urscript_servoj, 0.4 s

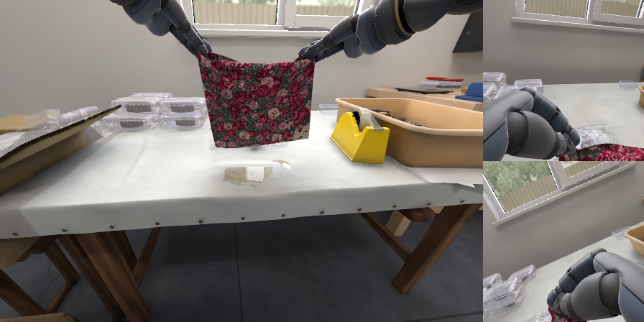R joints 70 49 -53 111 36 -50 114, 648 -178 1011, 43 78 -46, 88 -48 -1, 0, tips 18 40 106, 26 42 107, 7 42 107. L joints 127 25 -121 92 71 -25 111, 655 27 1020, 9 -69 -72, -99 -12 -1, 0, tips 16 -37 106, 26 -41 107, 7 -42 107. Torso joints 246. Head -6 27. Camera 263 -10 989, 88 -9 -46, -10 -100 0
servoj([1.2165, 0.8623, -0.9307, 1.9300, 0.6248, -0.8699, 1.9823]) # right
rq_move(255) # right
set_thumb([0.018, 0.040, 0.106]) # right
set_index([0.026, 0.042, 0.107]) # right
set_middle([0.007, 0.042, 0.107]) # right
servoj([2.2215, 0.4348, -2.1150, 1.5982, 1.2393, -0.4311, 1.9322]) # left
rq_move(255) # left
set_thumb([0.016, -0.037, 0.106]) # left
set_index([0.026, -0.041, 0.107]) # left
set_middle([0.007, -0.042, 0.107]) # left
set_torso([0.246])
set_head([-0.0978, 0.4796])

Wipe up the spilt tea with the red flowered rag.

servoj([1.0673, 1.0058, -0.8853, 2.2803, 0.4994, -0.9764, 2.1591]) # right
set_thumb([0.022, 0.072, 0.086]) # right
set_index([0.026, 0.019, 0.091]) # right
set_middle([0.007, 0.028, 0.099]) # right
servoj([2.2078, 0.6016, -2.0326, 1.9935, 0.8754, -0.6140, 2.2630]) # left
set_thumb([0.022, -0.074, 0.086]) # left
set_index([0.026, -0.018, 0.091]) # left
set_middle([0.007, -0.027, 0.099]) # left
